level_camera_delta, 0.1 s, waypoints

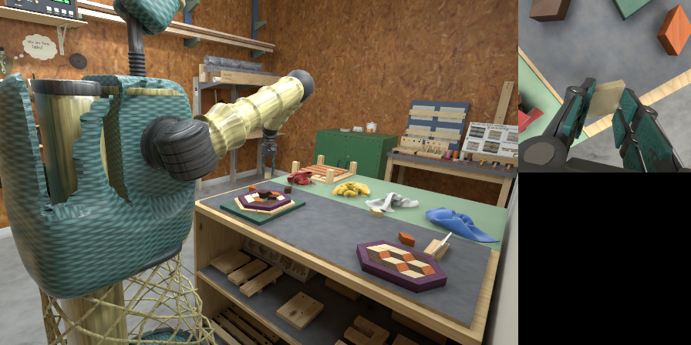R 66 408 1511, 0 100 -1, -100 0 4, 34. Base. Camera 508, 1 27 96, 100 -4 0

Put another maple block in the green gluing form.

R501494497500501500494 B500500500
